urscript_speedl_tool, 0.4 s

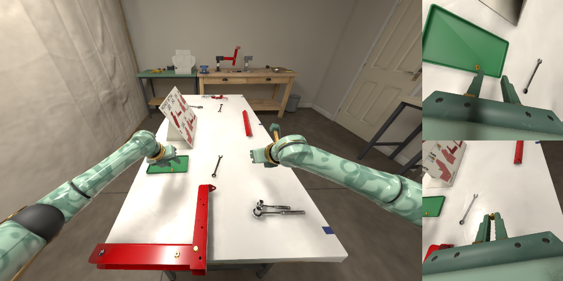R 180 383 438, -18 68 71, 97 0 25, 11. L -174 460 474, 26 86 44, 94 -33 8, 38. Base. Head 0 35. Camera 533, 0 57 82, 100 0 0

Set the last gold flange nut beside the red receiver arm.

speedl(in_tool([-0.002, 0.019, 0.001, -0.07, -0.04, 0.02]), a=5) # right
rq_move(254) # right
speedl(in_tool([0.019, -0.054, 0.042, 0.53, 0.55, 0.46]), a=5) # left
rq_move(167) # left
set_base([0.000, 0.000, 0.000])
set_head([0.00, 0.00])
